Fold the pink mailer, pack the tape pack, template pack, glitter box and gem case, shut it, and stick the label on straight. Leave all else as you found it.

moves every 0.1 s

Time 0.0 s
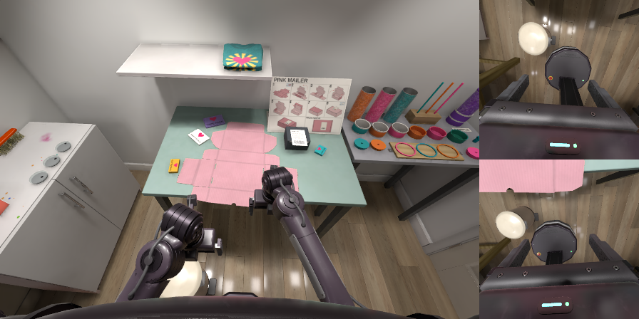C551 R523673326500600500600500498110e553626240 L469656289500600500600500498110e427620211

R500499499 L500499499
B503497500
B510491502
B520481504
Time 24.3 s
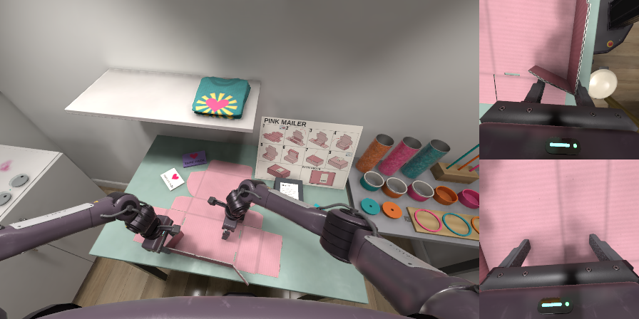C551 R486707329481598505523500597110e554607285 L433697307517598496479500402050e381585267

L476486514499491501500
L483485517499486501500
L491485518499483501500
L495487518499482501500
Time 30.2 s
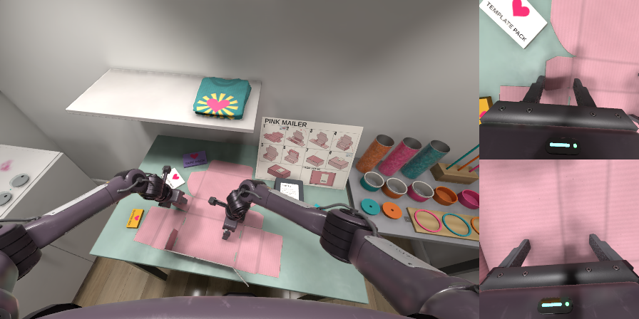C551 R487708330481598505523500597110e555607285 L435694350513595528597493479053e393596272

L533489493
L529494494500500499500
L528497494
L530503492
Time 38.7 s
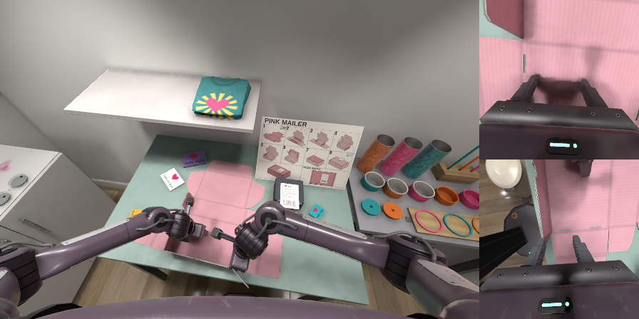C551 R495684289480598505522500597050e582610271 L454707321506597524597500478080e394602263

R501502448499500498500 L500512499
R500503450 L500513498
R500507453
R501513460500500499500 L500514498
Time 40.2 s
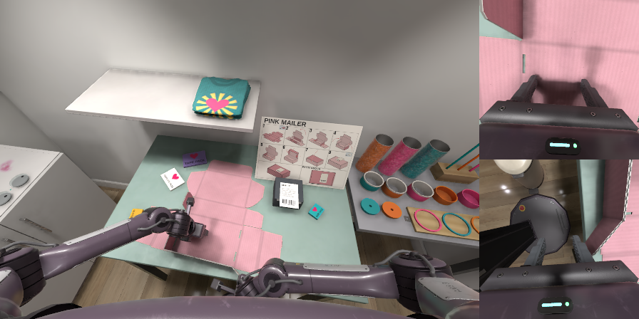C551 R496702265482598504522500597050e585613265 L454707323506597525597500478080e394603265

R498500502
hold
hold
R509501508
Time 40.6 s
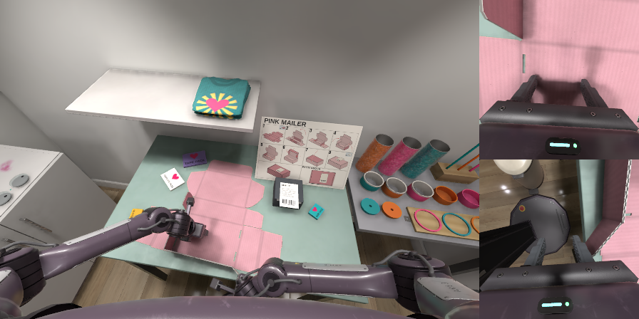C551 R495702265482598504522500597050e585613265 L454707323506597525597500478080e395603265

R517501515
R522500521
R522500524
R518500528
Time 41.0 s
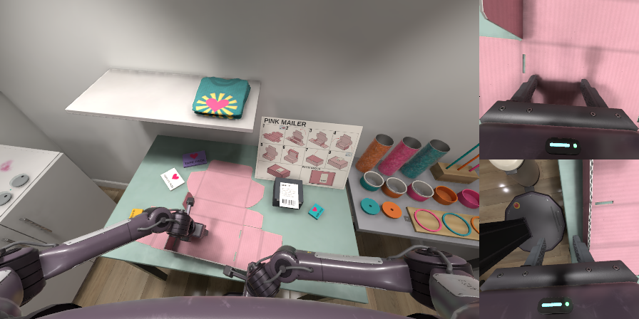C551 R505702274482598504522500597050e591609266 L453707323506597525597500478080e394603265

R510500531
R498500529
R487500526e483502514
R479500519
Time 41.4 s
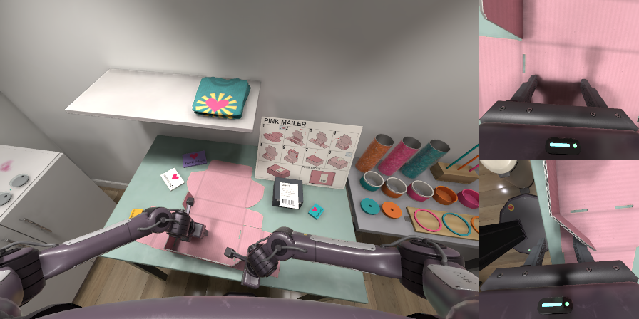C551 R502702286482598504522500597050e588608270 L453707323506597525597500478080e394603265

R475500513
R472500508
R472500506
R473500505
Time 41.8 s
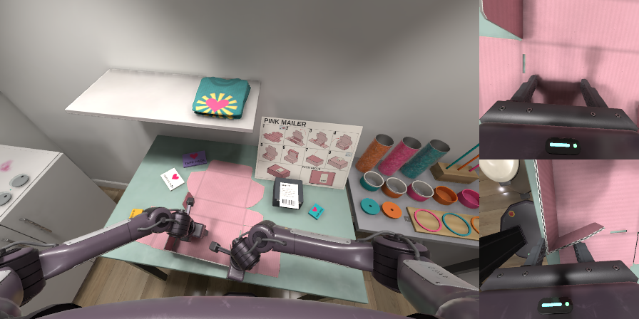C551 R491702289482598504523500597050e578611273 L454707323506597525597500478080e394603265

R475499506
R477500505
R481500505
R489500503
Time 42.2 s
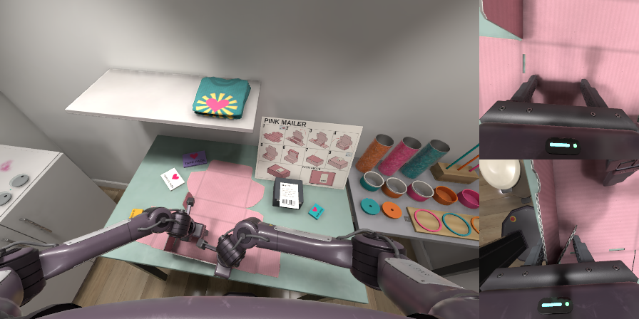C551 R482702291482598504523500597050e568613275 L454707323506597525597500478080e395603265

hold
hold
R501500500499499500460
R501500500499499500460
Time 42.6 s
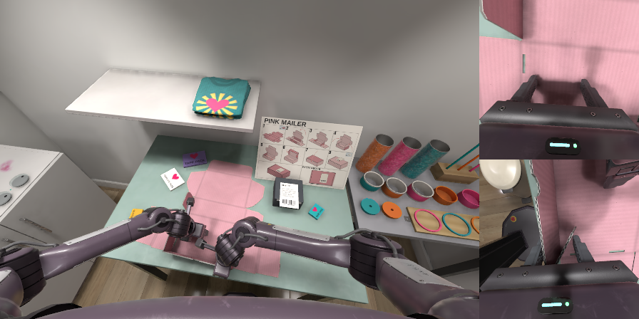C551 R482702291482598504522500598050e567613275 L454707323506597525597500478080e395603265

R500500501500500500460
hold
R500501500500500500464
hold
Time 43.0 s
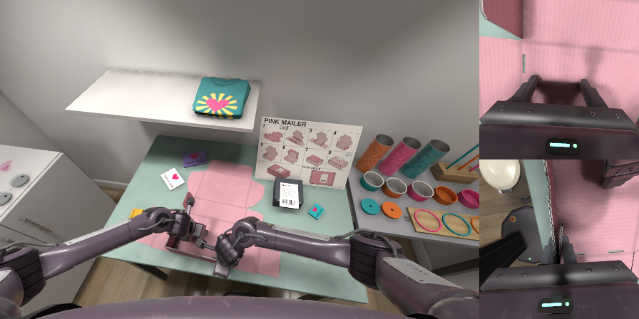C551 R482702292483598504522500597012e567613275 L454707323506597525597500478080e395603265

hold
R500500498
R500500497499499500516
hold
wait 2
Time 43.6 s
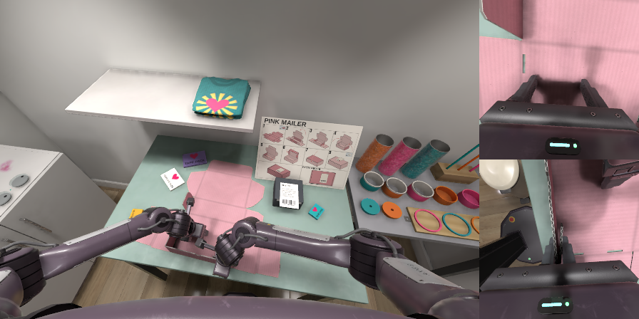C551 R482702292483598505523499597012e567613275 L454707323506597525597500478080e395603264

hold
hold
R500500502499500500524
R501500506
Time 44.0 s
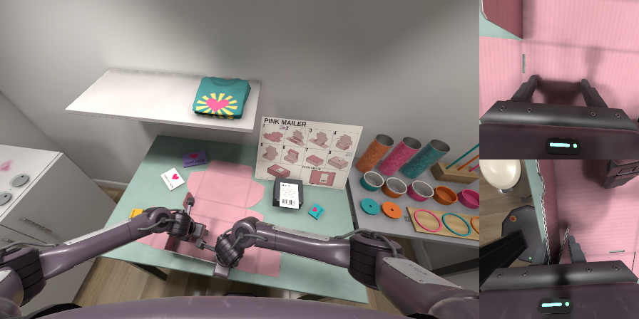C551 R482702291483598504522500598040e567613275 L454707323506597525597500478080e395603265

R504500510
R511498509
R518495506e517494503
R525492501
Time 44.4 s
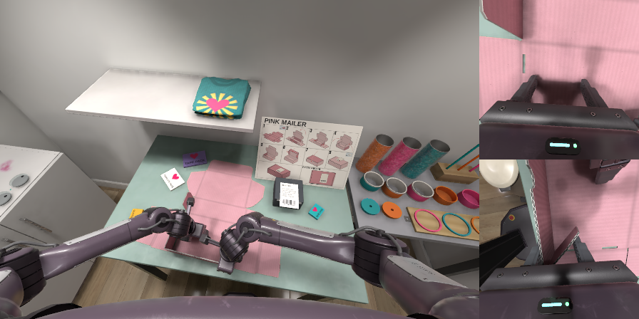C551 R486701294483598504522500598050e571612276 L454707323506597525597500478080e395603265

R529490498500501500500
R530488498500505500500
R528486502499509500500
R523486508499513500500
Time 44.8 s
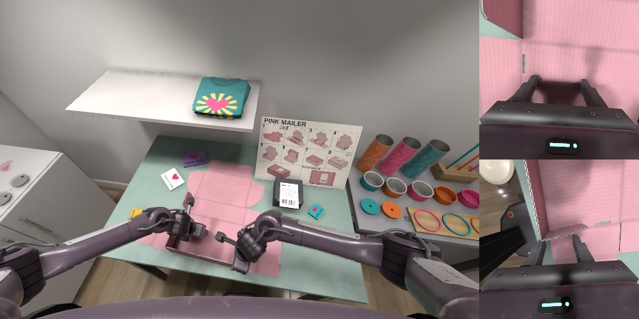C551 R498695294483598505529500596050e582609273 L454707323506597525597500478080e394603265

R517486513499516499500
R513487514498518499500
R512489515498518500500
R512492516499518500500
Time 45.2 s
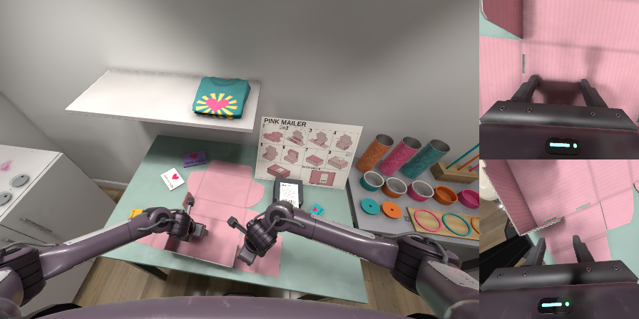C551 R505689299485599507553502585050e587608271 L454707323506597525597500478080e395603265

R511494516499518500500e502498501
R509496516498518500500
R508498517499518500500
R508500517499518500500
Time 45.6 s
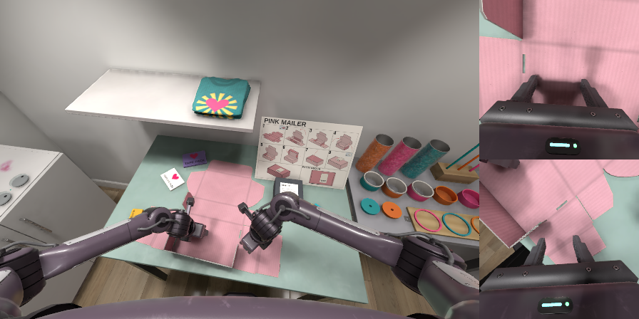C551 R509687306487599509574503567050e587608271 L454707323506597525597500478080e394603265

R507502517499518500500
R506504518499518501500
R506505518499518501500
R507505519499518500500
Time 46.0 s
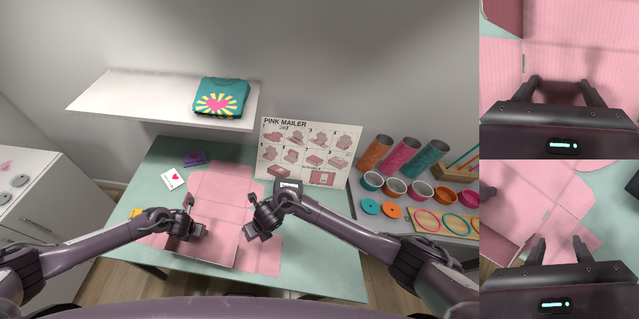C551 R512689314489599511590505544050e586609270 L454707323506597525597500478080e394603265

R507505518499518500500
R506506518499518501500
R506506518499518501500
R506506518499518501500
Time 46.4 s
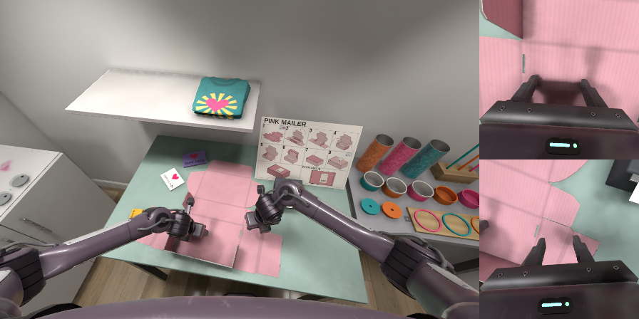C551 R515691322492599512598506517050e583611271 L454707323506597525597500478080e394603265

R506507518498518501500
R506511518496517500500
R505515516495515500500
R503519510493509501500
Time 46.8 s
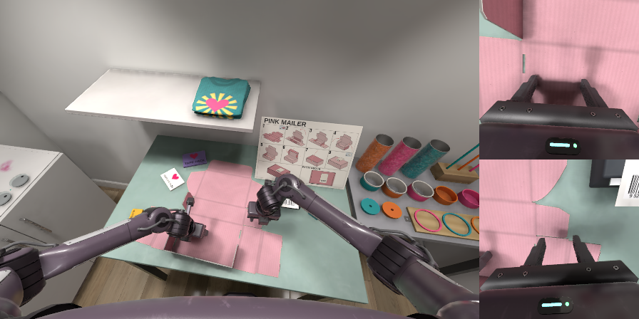C551 R518696329494599508599507491050e577612273 L454707323506597525597500478080e394603264

R501519504492503501500
R500512501495500501500
hold
hold
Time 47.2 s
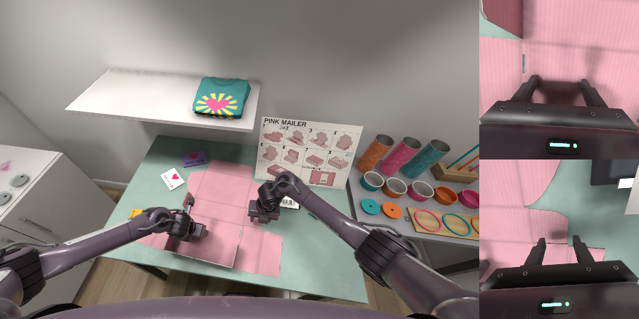C551 R518701330492600501599508488050e572612275 L454707323506597525597500478080e395603264

hold
R500509500
R500518500
R499518500
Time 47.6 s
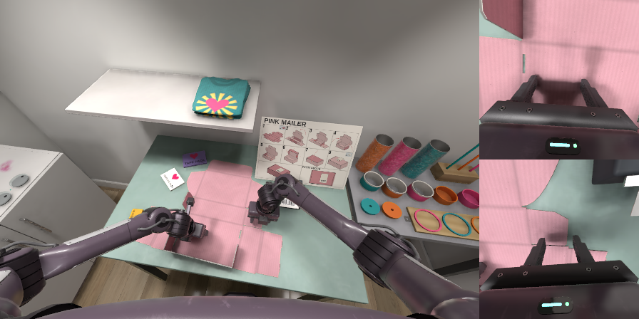C551 R518705330492600501599508488050e571612275 L454707323506597525597500478080e394603264

R499513501e495498504
R496507502
R492503503
R488503504
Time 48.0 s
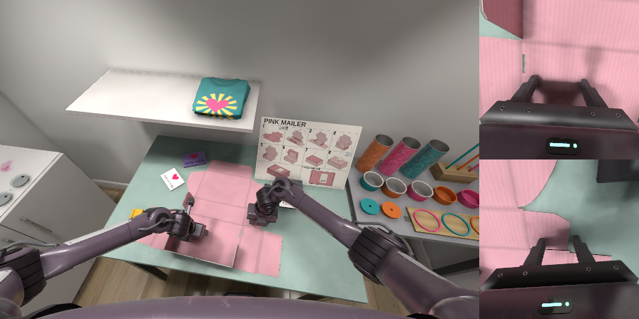C551 R517708331494600501599506488052e569612278 L453707323506597525597500478080e394603265

R485502504
R489502504
hold
hold
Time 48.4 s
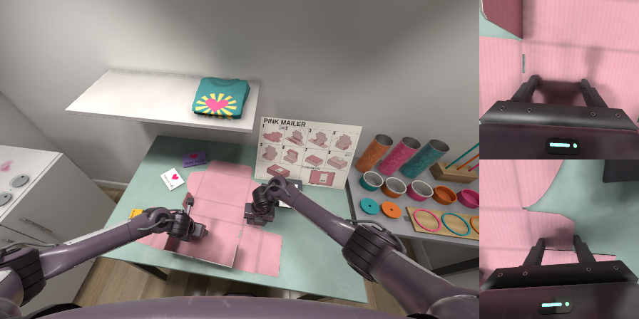C551 R515708331495600500599505488053e566612278 L453707323506597525598500478080e394603265

R493500503508500502500
R493499503515500501500
R492498502515501501500
R492498502512501501500
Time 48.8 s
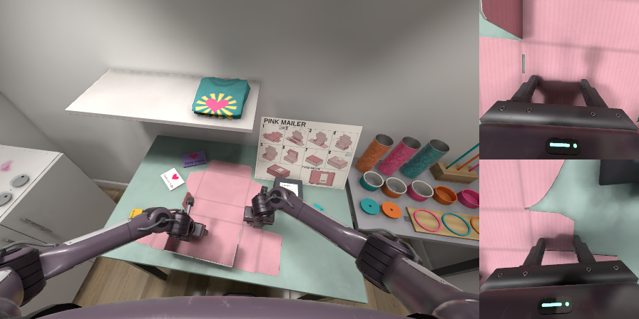C551 R515708331497598518599505487052e574613272 L453707323506597525598500478080e394603265

R493498502510501501500
R493498501509502502500
R492496501507506507500 L500514498500501500500
R492492503504509512500
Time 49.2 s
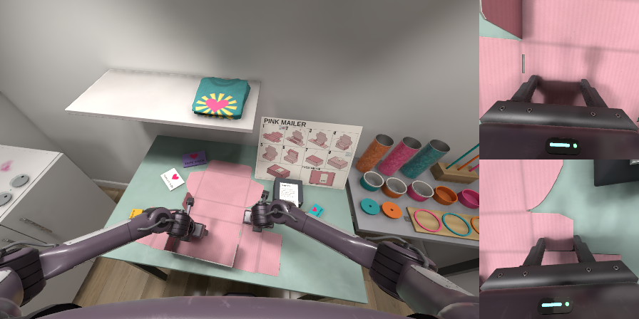C551 R515707332495596529597511480053e580613268 L453707323506597525598500478080e394603265

R491486503503505511500
R489480503503501507500
R485478503502499502500e504497503
R481478504501499498500
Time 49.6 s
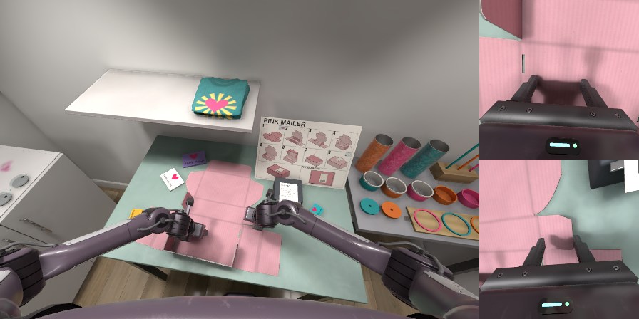C551 R513700332491594532596517478053e582612268 L453707323506597525598500478080e393603265

R476479505501500496500
R473482506501500496500
R469488506500499498507
R467494507
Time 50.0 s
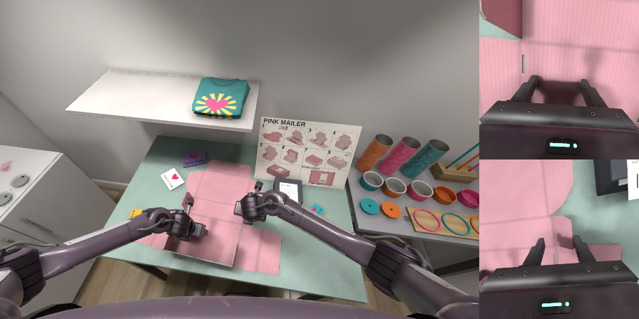C551 R506691334501595532597507478053e574614271 L453707324506596526598500478080e394603265

R464502508500499503500
R463512508
R466522508
R474530506
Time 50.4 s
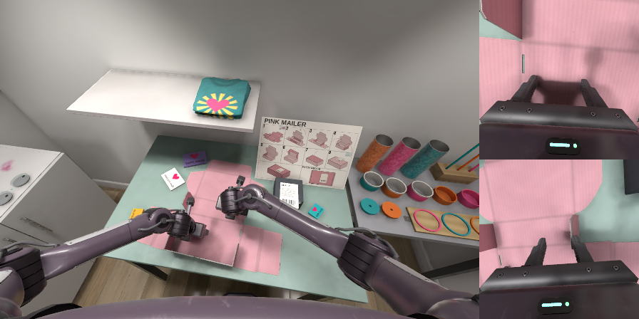C551 R490690338498594533597509479047e562614276 L454707324506596526598500478080e395603266

R487534503e479497508
R491526504e484496507
R494518502e488497504
R497516500
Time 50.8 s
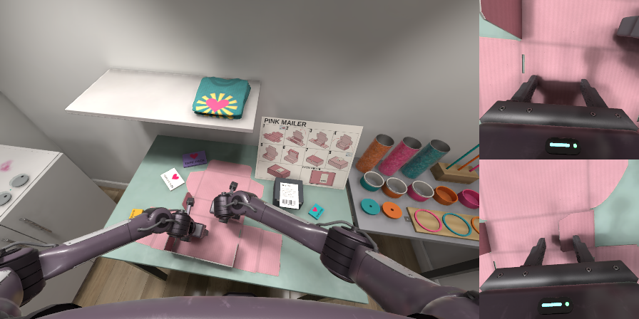C551 R485701339498595532597509478050e554613278 L454707323506597525598500478080e394603264

R499514500
R500513500
hold
R502504500
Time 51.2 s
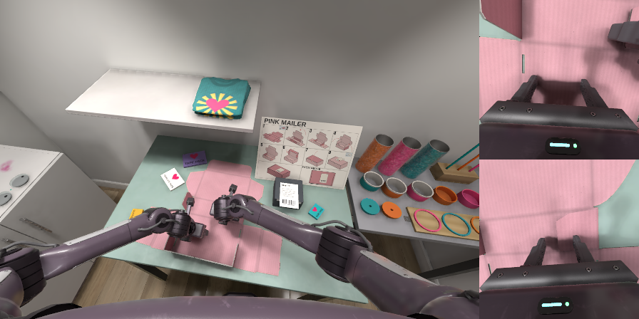C551 R485705339498595532597509478050e551612279 L454707323506596526598500478080e395603265

R506497499
R512488498499500500480
R519483500497500499500
R525484503495500499500
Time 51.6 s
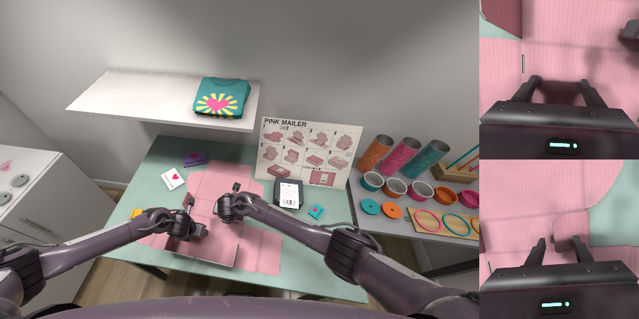C551 R489701338499595530597508478050e557613277 L454707323506597525598500478080e395603264

R528489505494500498500
R528494507492500497500
R526496507492500497500e501496505
R521496506493500498500
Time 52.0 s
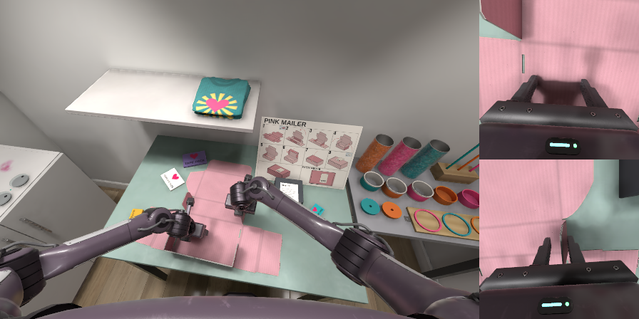C551 R502697341502598519597502478030e561612278 L454707323506597525598500478080e395603264

R513498504
hold
hold
hold
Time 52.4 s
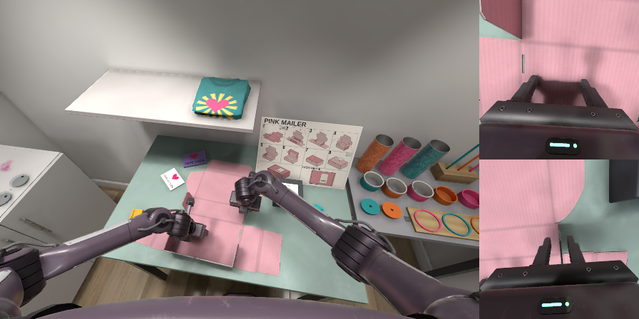C551 R504696341503598517598501478030e561612278 L454707323506597525598500478080e395603264

hold
hold
R501501500
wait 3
R500501501500500500492
hold
hold
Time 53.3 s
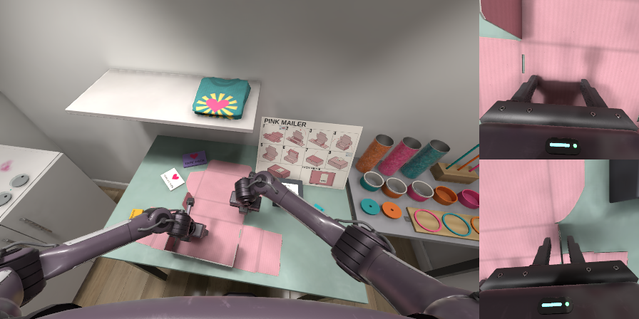C551 R504697341503598517597501478030e561612278 L454707323506597525598500478080e395603264

R500500500
hold
R500500500500500500492
hold
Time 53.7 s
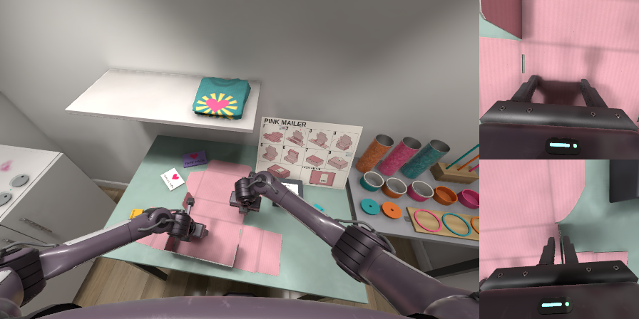C551 R504697341503598517598501478015e561612278 L454707323506597525598500478080e395603264

R501500500500500500494
hold
R500501501500500500497
R500501501
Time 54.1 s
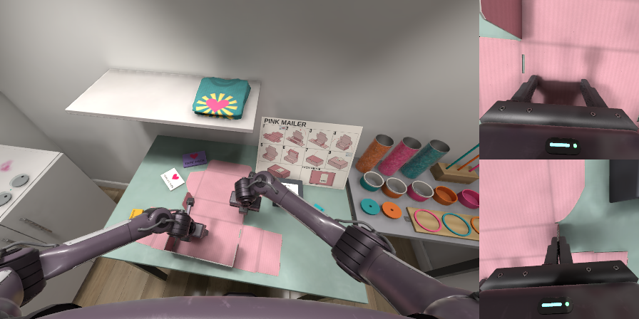C551 R504697341503598517598501478003e561612278 L454707323506597525598500478080e395603265

R501501501500500500497
hold
hold
R500498497
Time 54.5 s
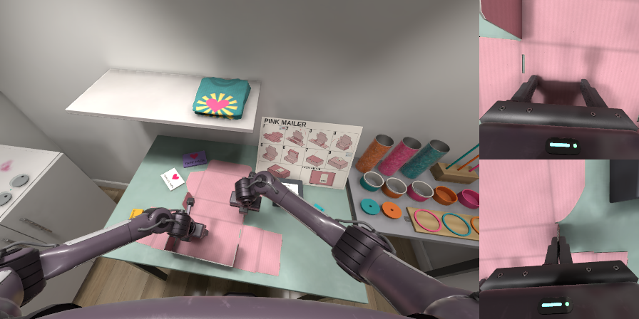C551 R504696341503598518598501478002e562613277 L454707323506597525598500478080e395603264

R498492491500499499500
R495488483
R494487477
R493489473
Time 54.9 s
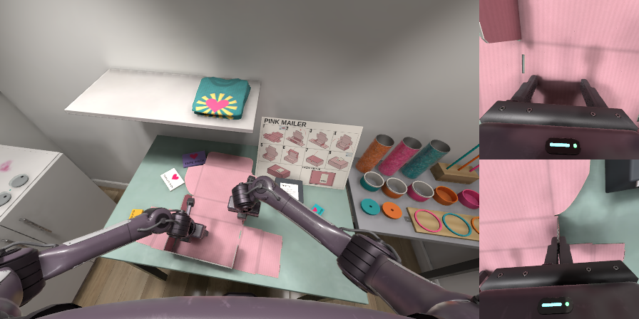C551 R503693334504598519597500478003e563615273 L454707322506597525597500477079e394603264

R492493472
R491498471
R490502470497498501500e500506489
R490508470
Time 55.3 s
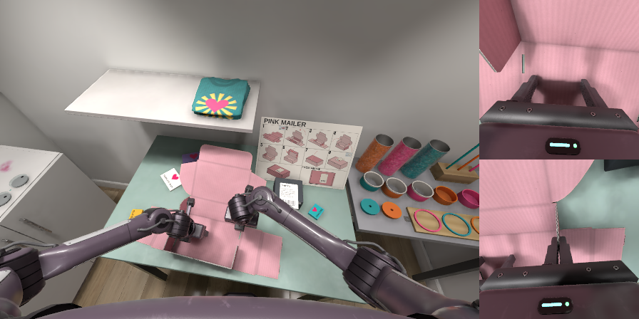C551 R501692324504598519597500477003e566617268 L454707322506597525597500476079e394603264

R491513472
R492518475
R493523481
R495527489
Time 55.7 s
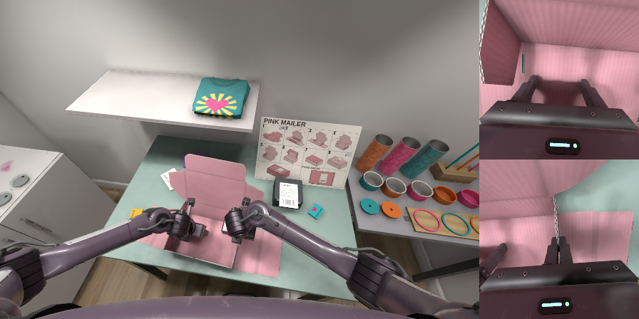C551 R498698316504598518598500478003e567619266 L454707323506597525597500476079e394603266

R497528497
R498527503
R499524505
R500521505 L498507498
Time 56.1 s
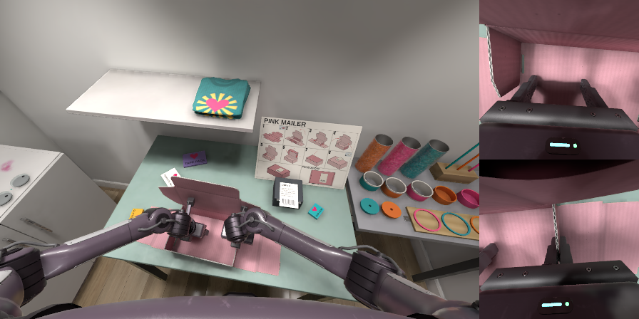C551 R498706315504598518598500478003e566618268 L454707324506596526597500478080e395603266

R501521504 L499495498e496496502
R502518503 L499477499e490490502
R503513501 L501457501500499500500
L497451500500499500530
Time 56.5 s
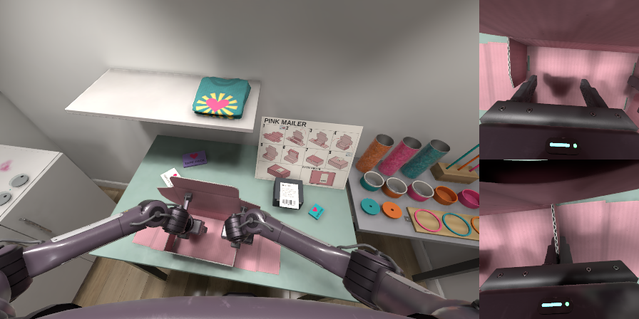C551 R498707315504598517598500479003e565618267 L454695322506597525598500478080e391599265

L492452501
L479463503500501500500
L463482505500502499500
L452494505500503499500
